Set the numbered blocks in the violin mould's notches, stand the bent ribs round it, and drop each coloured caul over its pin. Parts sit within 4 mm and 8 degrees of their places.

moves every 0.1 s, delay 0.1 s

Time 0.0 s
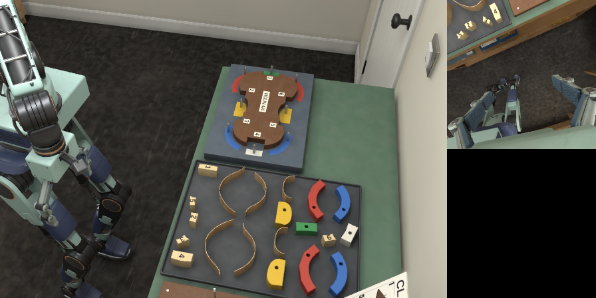C548 R408732417500600501468500405138e373620486

hold
B504499501
B515498505
B529496511
B542494515
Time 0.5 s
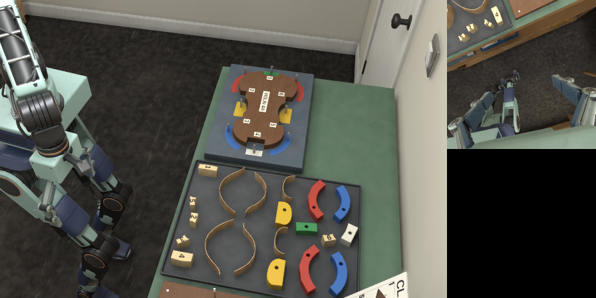C548 R413732415500600500469500405138e376620485

B551492518
B557491521
B558491521
B556492520
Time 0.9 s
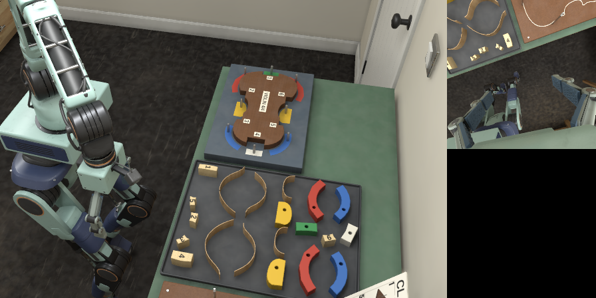C548 R439732408500600501474500403138e396620476

B551493518
B541494515
B528496511
B513498505
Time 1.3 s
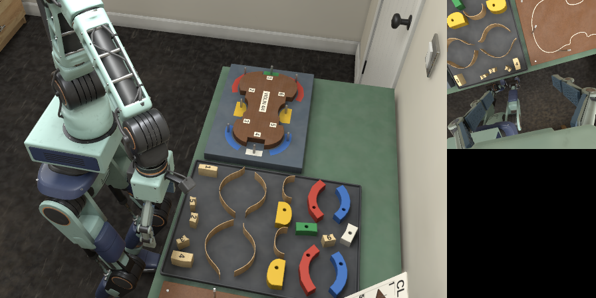C548 R463732403499600501480500402138e418620468

hold
hold
hold
hold
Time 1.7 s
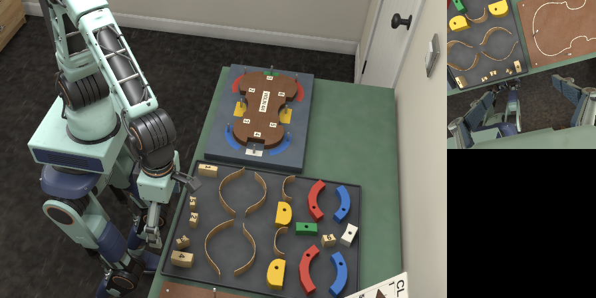C548 R465732403499600501480500402138e422620467

hold
hold
R501504503500496500460
R503510507500491500460
R507521513500483500460
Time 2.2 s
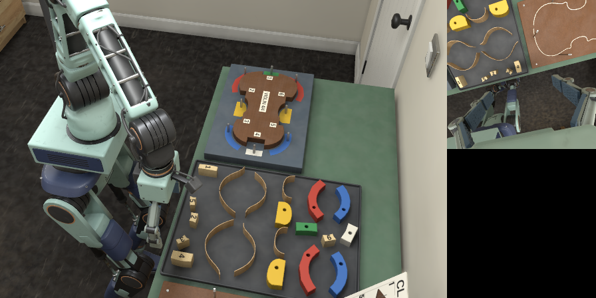C548 R465733404500600501482501402136e422620467

R509531518500477500460
R510537520500474500460
R509540520500474500460
R509543519500475500460
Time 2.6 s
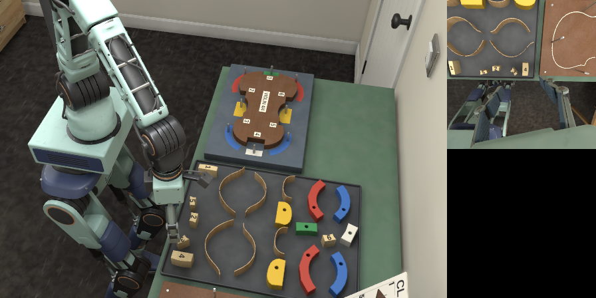C548 R469745411499600501513501401083e425621465

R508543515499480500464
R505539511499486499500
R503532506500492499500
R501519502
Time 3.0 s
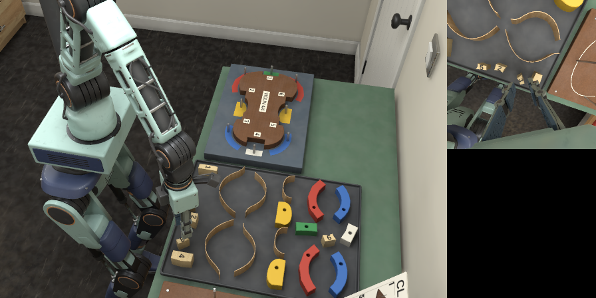C548 R472763418499600500543500410033e432625458

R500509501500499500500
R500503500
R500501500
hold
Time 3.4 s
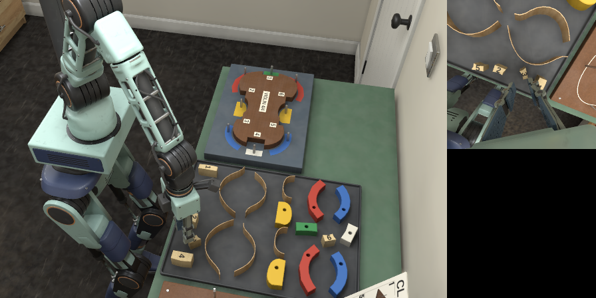C548 R472769418499600500546500411033e435627455

hold
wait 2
R504498500500501500494
R508496500
R514498500
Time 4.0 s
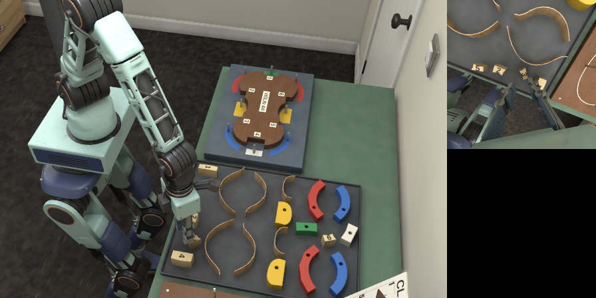C548 R473768418500600500545500411031e435627455

R517500500
R512502500501501500500
R504503499
R500503500500500500500
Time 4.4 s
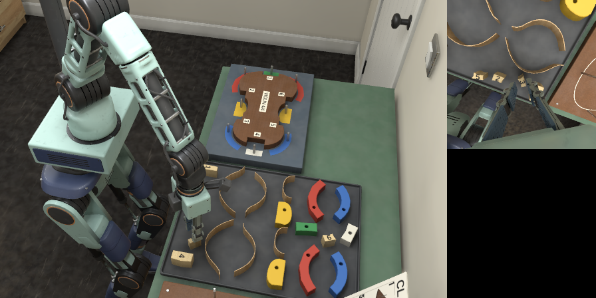C548 R478768418499600500545501411027e438629454

R500501500
hold
hold
R500504500
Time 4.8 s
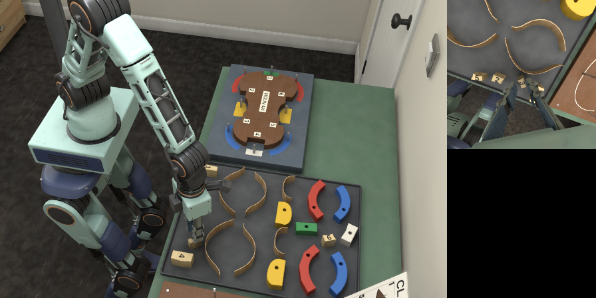C548 R478769418499600500545501411027e438629454

R500509500
R499513500
R499514500
R500511500
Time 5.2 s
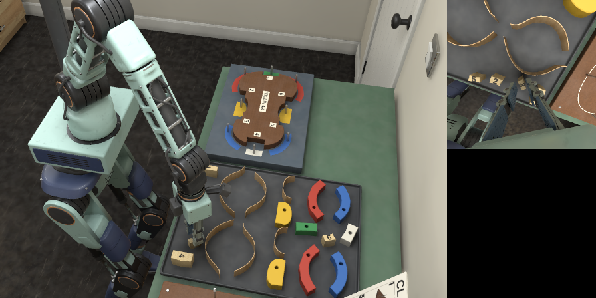C548 R478773418499600501545501411027e440630452

R500508500
hold
hold
R500500500500500500481
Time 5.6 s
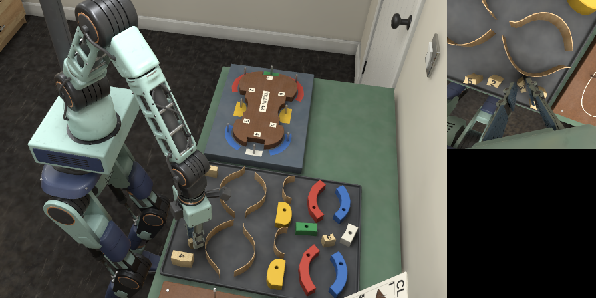C548 R478776418499600500545501411027e442632450

hold
hold
hold
hold
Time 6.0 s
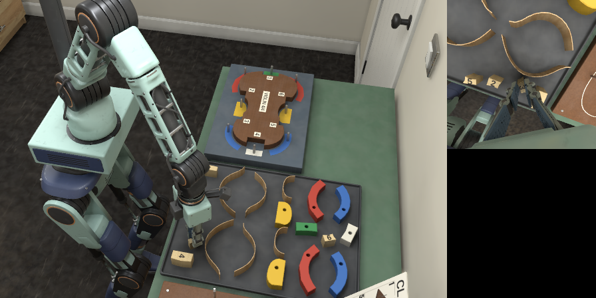C548 R478776418499600501545501411017e442632450

hold
hold
hold
R500492500
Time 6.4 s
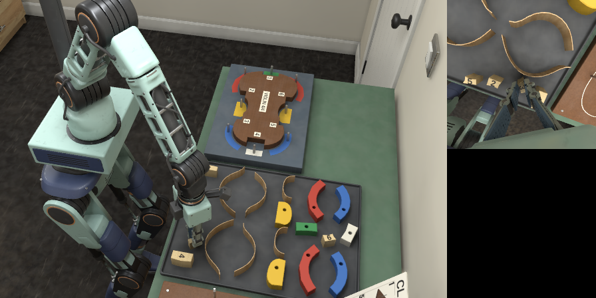C548 R478776418499600501545501411016e442632450

R500482501
R502466507500498500500
R504455516500496500500
R509460533500492500500
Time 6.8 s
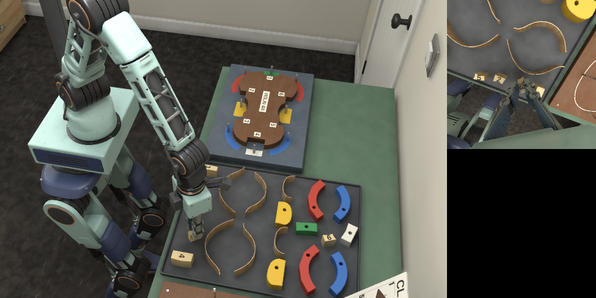C548 R479763421500600500548500412016e435626459

R514474549500489500500
R517487557500487501500
R516495559501486501500
R517499559501486500500
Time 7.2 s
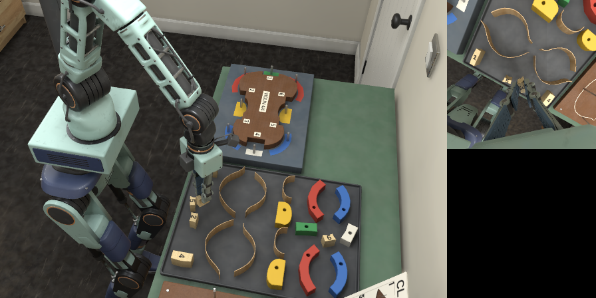C548 R485755441499600499561500421016e431622469

R517500559501486499500
R517501560501486500500
R516501559501487500500
R517500559501486500500
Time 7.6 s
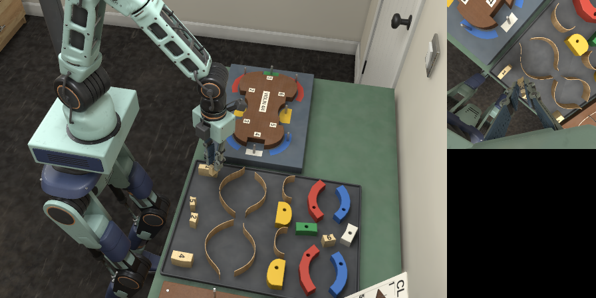C548 R493755471499600499578500437016e433621477

R517500559501486500500
R517500559501486500500
R517500560501486500500
R517500560501486499500
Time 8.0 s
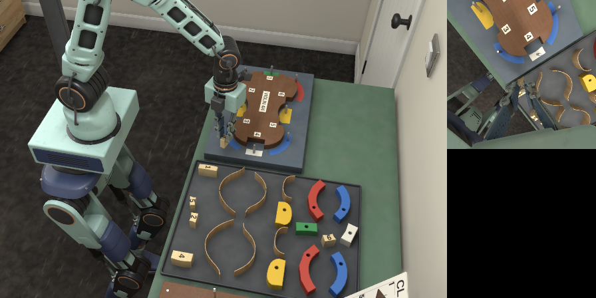C548 R500755497499600499590501456016e440623482

R517502559501487499500
R516503558501487500500
R516506554501487500500
R512511542501490500500
